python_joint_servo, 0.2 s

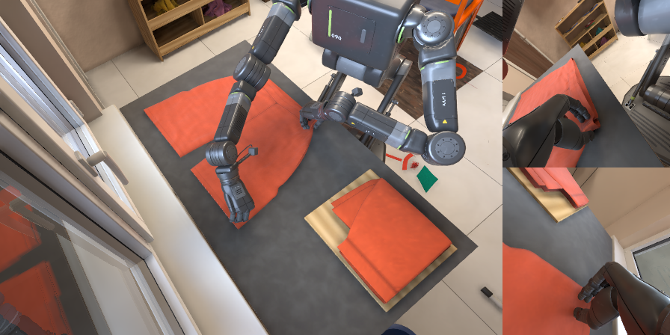R joints 77 -2 -46 28 68 -55 -62, 713 2 18, 23 -2 -97, 33 94 5, 13, tips 16 18 125, 21 44 123, 4 47 125, -12 47 122, -28 50 109. L joints 62 36 -77 126 73 -63 -22, 282 3 17, 0 -1 -100, 25 97 -1, 23, tips 14 -36 125, 21 -74 126, 4 -75 126, -13 -49 122, -28 -49 110. Torso joints 187. Base. Camera 980 334 1009, -37 -36 -86, -59 80 -8
right.servo_j([1.338, -0.034, -0.798, 0.496, 1.182, -0.963, -1.081])
right.gripper.move(0.013)
right.move_thumb(0.016, 0.018, 0.125)
right.move_index(0.021, 0.044, 0.123)
right.move_middle(0.004, 0.047, 0.125)
right.move_ring(-0.012, 0.047, 0.122)
right.move_little(-0.028, 0.050, 0.109)
left.servo_j([1.079, 0.628, -1.352, 2.207, 1.277, -1.106, -0.381])
left.gripper.move(0.023)
left.move_thumb(0.014, -0.036, 0.125)
left.move_index(0.021, -0.074, 0.126)
left.move_middle(0.004, -0.075, 0.126)
left.move_ring(-0.013, -0.049, 0.122)
left.move_little(-0.028, -0.049, 0.110)
torso.move(0.187)
base.move(0.000, 0.000, 0.000)

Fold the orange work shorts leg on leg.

right.servo_j([1.334, -0.034, -0.794, 0.494, 1.186, -0.958, -1.091])
right.gripper.move(0.000)
right.move_thumb(0.021, 0.071, 0.103)
right.move_index(0.018, 0.023, 0.111)
right.move_middle(0.005, 0.036, 0.118)
right.move_ring(-0.012, 0.048, 0.122)
right.move_little(-0.028, 0.049, 0.109)
left.servo_j([1.077, 0.627, -1.357, 2.204, 1.270, -1.110, -0.379])
left.gripper.move(0.006)
left.move_thumb(0.015, -0.044, 0.125)
left.move_index(0.021, -0.073, 0.126)
left.move_middle(0.004, -0.073, 0.126)
left.move_ring(-0.013, -0.047, 0.121)
left.move_little(-0.027, -0.050, 0.109)
